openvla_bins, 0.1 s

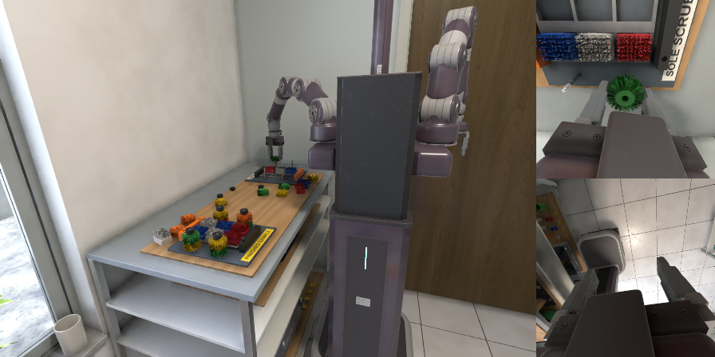R 752 -112 1180, 5 95 31, 92 7 -37, 94. L 44 -122 1625, 6 95 31, -85 -11 52, 54. Base. Camera 494, -5 -95 -31

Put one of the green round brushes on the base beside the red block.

128 128 128 128 128 128 255 128 138 131 128 128 128 130 128 128 128
